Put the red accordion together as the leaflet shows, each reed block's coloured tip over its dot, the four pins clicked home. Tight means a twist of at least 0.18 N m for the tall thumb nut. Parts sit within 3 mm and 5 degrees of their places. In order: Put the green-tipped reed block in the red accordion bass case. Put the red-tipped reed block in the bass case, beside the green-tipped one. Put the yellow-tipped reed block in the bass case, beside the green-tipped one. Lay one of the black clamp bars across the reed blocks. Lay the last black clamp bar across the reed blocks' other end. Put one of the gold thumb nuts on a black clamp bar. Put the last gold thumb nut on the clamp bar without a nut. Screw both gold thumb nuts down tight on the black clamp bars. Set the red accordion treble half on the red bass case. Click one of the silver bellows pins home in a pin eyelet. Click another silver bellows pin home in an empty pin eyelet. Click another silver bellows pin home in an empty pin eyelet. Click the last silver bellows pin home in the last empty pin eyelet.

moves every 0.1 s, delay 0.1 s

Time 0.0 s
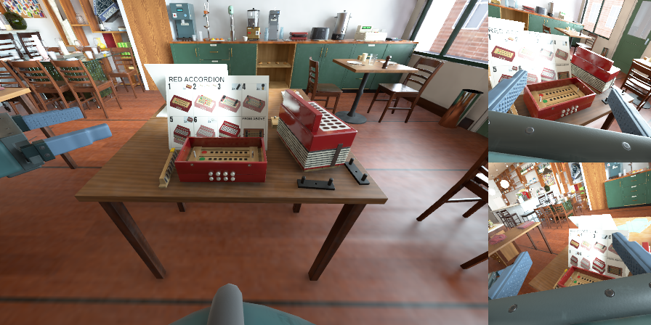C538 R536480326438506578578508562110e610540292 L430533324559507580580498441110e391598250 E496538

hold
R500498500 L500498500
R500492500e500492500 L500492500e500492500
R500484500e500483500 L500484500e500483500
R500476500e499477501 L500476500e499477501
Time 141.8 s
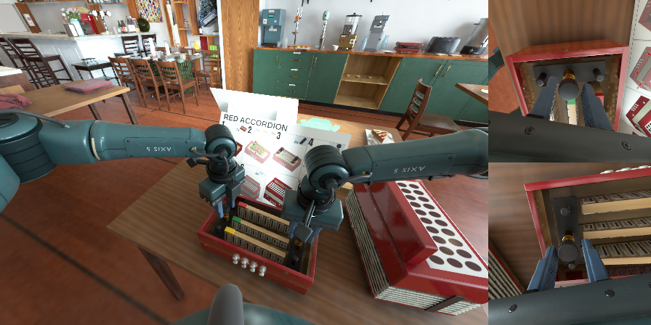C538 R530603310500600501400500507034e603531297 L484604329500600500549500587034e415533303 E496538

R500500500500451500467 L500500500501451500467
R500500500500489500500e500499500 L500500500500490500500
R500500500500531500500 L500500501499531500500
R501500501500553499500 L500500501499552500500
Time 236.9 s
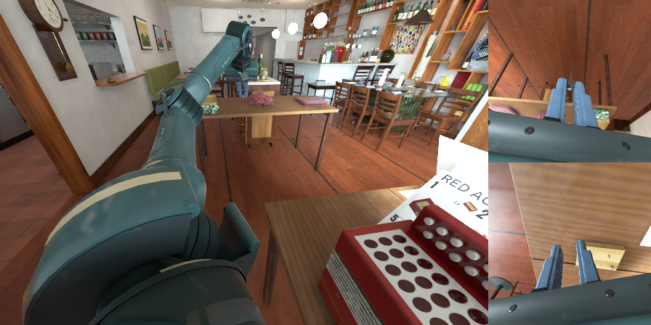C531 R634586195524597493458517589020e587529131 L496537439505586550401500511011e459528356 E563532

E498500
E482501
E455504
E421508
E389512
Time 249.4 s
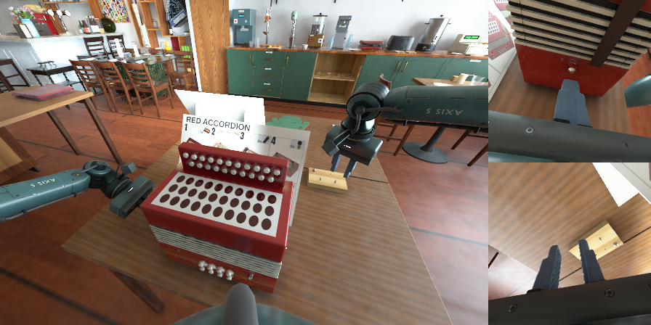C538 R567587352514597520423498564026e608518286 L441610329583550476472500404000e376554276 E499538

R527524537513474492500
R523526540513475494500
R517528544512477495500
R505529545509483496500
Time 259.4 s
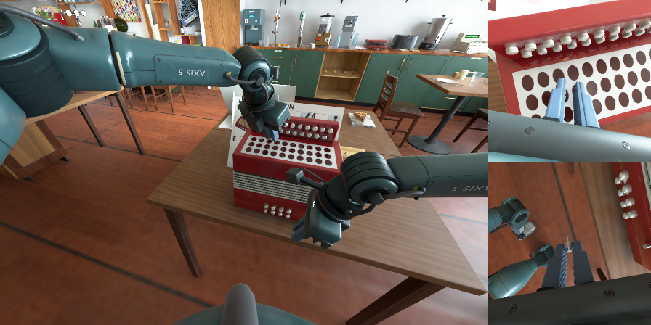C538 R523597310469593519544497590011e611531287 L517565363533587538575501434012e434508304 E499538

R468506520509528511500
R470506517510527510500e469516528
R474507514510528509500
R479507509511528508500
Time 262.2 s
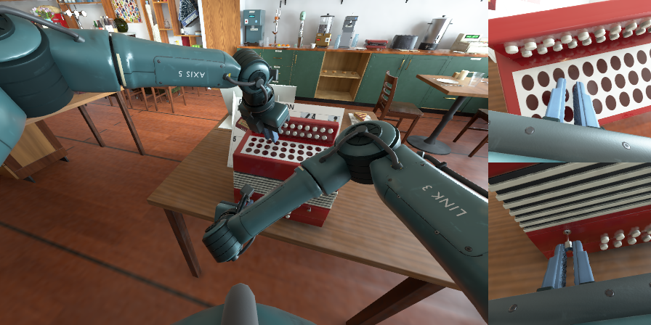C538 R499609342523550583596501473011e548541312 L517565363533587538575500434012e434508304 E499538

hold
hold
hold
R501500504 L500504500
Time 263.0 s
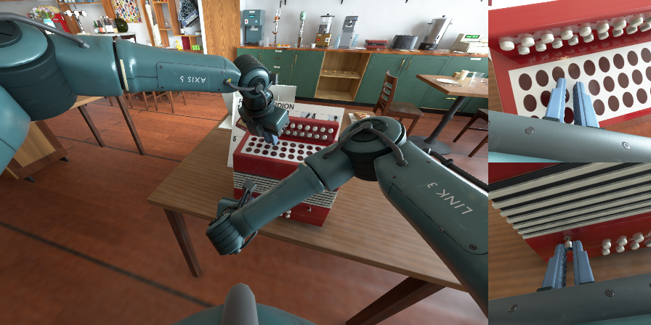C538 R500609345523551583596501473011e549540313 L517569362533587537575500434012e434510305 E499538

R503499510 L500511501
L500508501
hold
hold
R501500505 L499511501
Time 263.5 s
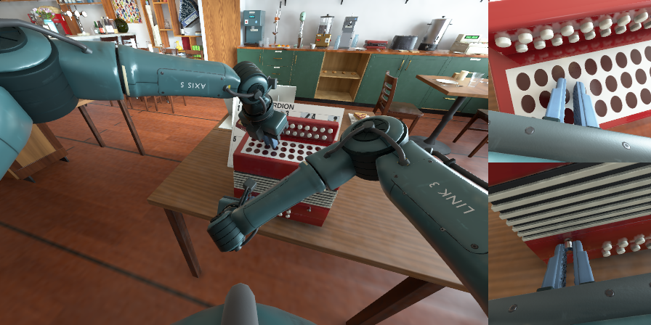C538 R500609346523551583596501473011e549540313 L517570363533586538575500434012e434511305 E499538

R500500501502500500510 L499514501
R500500500501500500507 L499516501
R500501498501500499500 L500519502
R498500494507500497500
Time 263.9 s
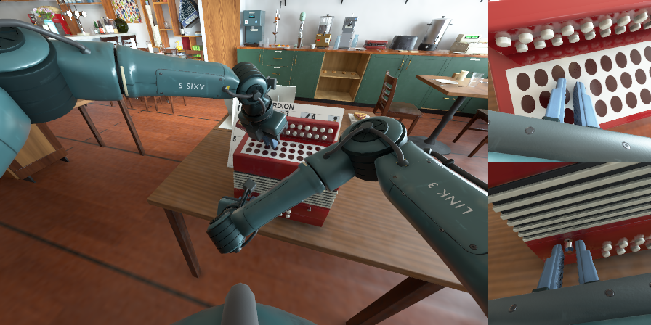C538 R500609346523549584596501473018e549541313 L517570363534586539575500434012e434511305 E499538

R497499490513500496500
R498497493519500495500
R500496499521500494482
R500497502515500496500
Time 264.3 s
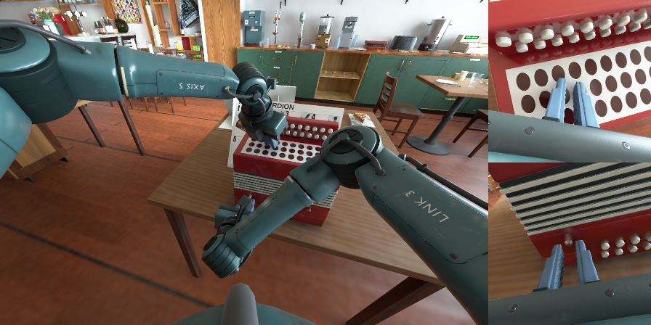C538 R499607343526525593596500473009e539546312 L517570363534586539575500434012e434511305 E499538

R500500503
R501501506
R503501508
R503501509
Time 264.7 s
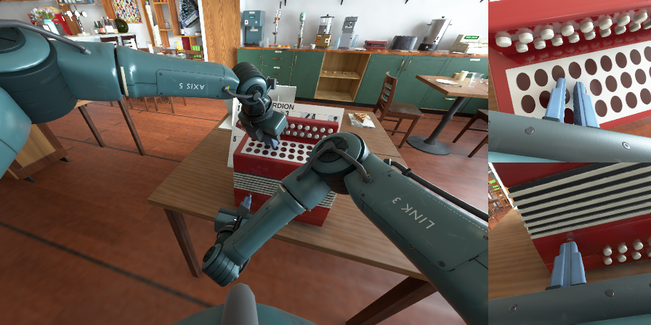C538 R500607344526520594596501473000e538546312 L517570363534586539575500434012e434511305 E499538

R503501510
R503501511
R504501514
R505501517
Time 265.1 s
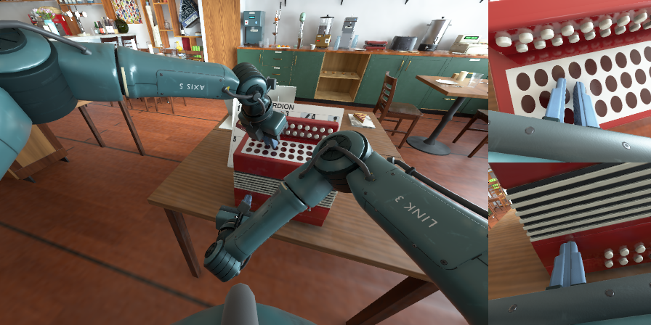C538 R500607345526521594596501474000e539546312 L517570363534585539575500434012e434511306 E499538

R507501519
R507501519
hold
hold
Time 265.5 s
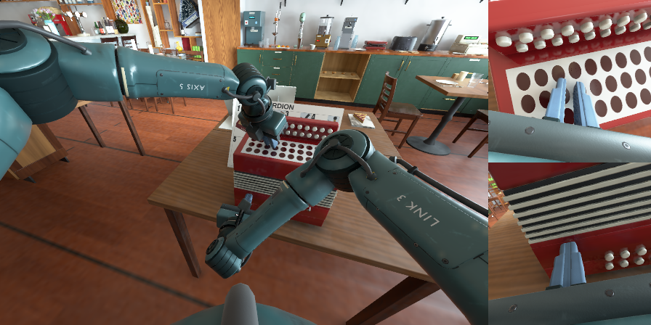C538 R500607347526521594596500474000e540546313 L517570364534585539575500434012e434511306 E499538

R503502510496501501500 L500509501
R502503505491501503500e509492502 L500499501
R499505497486500504500e510490502 L499488501
R497506488483499505500 L498475500
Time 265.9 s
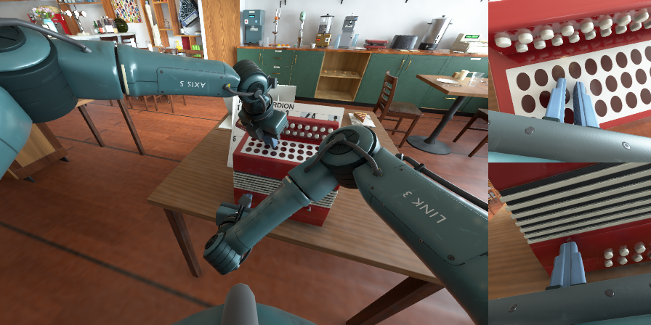C538 R500607345526533591596500473000e542543312 L517568362533587537575500434012e434510304 E499538

R497501479485499505500 L491469495
R499494473488500504500 L483468490
R502487469493500502500 L476470488
R505483468498500500540e493478499 L475471488500500500540e475483486
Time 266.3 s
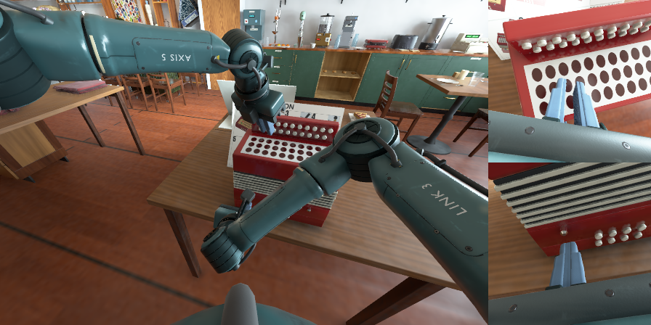C538 R499605334523550584596501473000e547540312 L510555359533587538575500434012e427504301 E499538

R507484472500500500540e490478498 L479476489500500500540
R505487479500500500540e490483497 L484483492500500500540
R503494489500501500540e495491499 L492492496500500500535
R501498497500501500540
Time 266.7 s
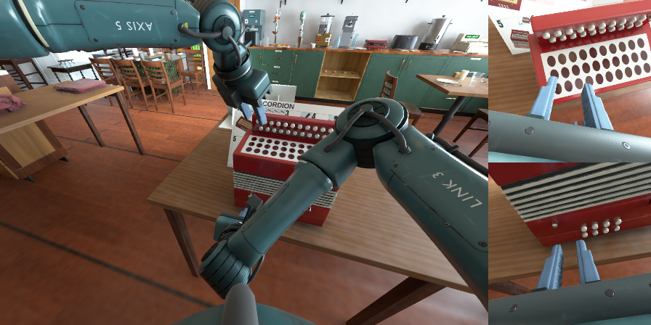C538 R502600325523550584596501473028e544532312 L503547356533586538575500434043e420499296 E499538

R501501500500500499532
hold
R500500500500500500500
L500500500
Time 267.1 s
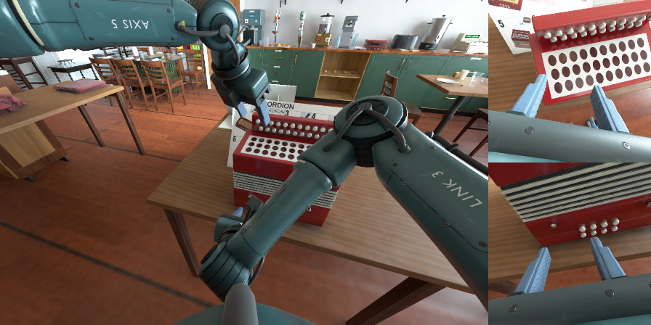C538 R502600325523550584596500473060e543532312 L503547356533586538575500434060e420499296 E499538

hold
hold
hold
hold
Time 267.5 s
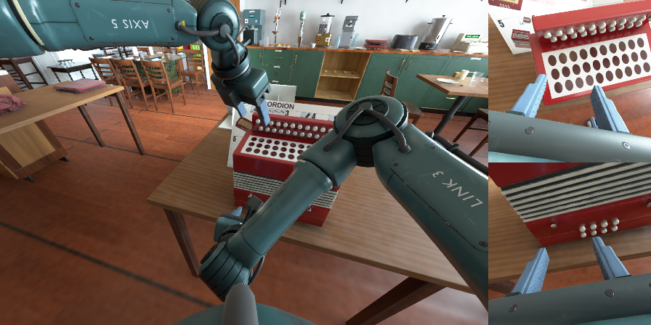C538 R502600325523550583596501473060e544532312 L503547356533587538575500434060e420499296 E499538

hold
hold
hold
hold
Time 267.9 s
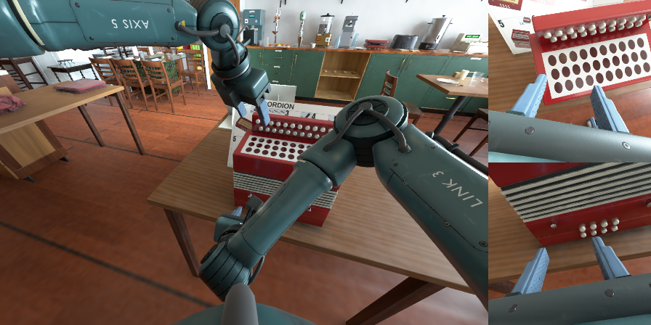C538 R502600325523550583596501473060e544532312 L503547356533587538575500434060e420499296 E499538

done
